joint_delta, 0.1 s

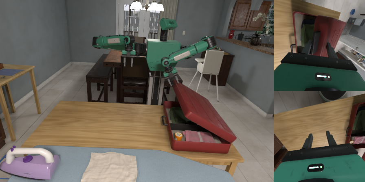R joints 120 71 -99 126 109 -100 56, 423 -333 1231, 0 0 -100, 1 100 0, 48. L joints 114 10 -117 111 106 -91 89, 459 71 1101, 1 48 -88, 3 88 48, 52. Torso joints 737. Base. Camera 1864 -295 1633, -91 3 -41, 1 100 6

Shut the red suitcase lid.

R500499500500500500500500 L474453481470489490515497 B500500500
